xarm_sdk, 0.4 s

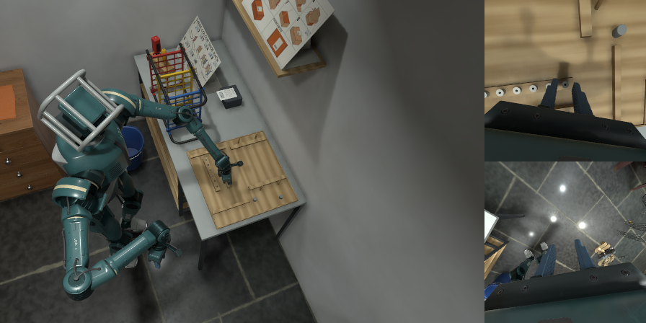R 368 -345 366, 3 -27 -96, -16 -95 26, 36. L 601 221 70, 29 6 -96, 20 -98 0, 28. Base. Camera 537 -702 1854, 6 51 -86, 98 13 14
right.set_servo_cartesian([367.7, -344.8, 366.1, 165.0, -4.0, -8.2])
right.set_gripper_position(280)
left.set_servo_cartesian([600.8, 221.1, 69.8, -179.8, -17.2, 11.3])
left.set_gripper_position(215)
base.move(0.0, 0.0, 0.0)

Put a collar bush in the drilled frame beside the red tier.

right.set_servo_cartesian([367.4, -344.8, 365.9, 165.0, -3.9, -8.2])
left.set_servo_cartesian([600.8, 219.8, 62.7, -179.8, -17.4, 11.4])
base.move(0.0, 0.2, 0.0)
